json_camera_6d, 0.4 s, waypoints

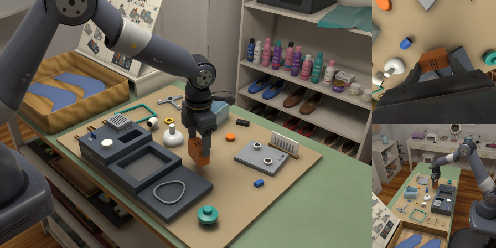R 36 58 1020, 2 83 56, 45 49 -75, 68. Base. Camera 716, -2 -83 -56
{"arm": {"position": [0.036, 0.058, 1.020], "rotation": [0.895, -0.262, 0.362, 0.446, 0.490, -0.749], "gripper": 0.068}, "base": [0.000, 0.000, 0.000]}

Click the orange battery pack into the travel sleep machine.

{"arm": {"position": [-0.040, -0.004, 1.012], "rotation": [1.000, -0.012, -0.009, -0.001, 0.553, -0.833], "gripper": 0.058}, "base": [0.000, 0.000, 0.000]}
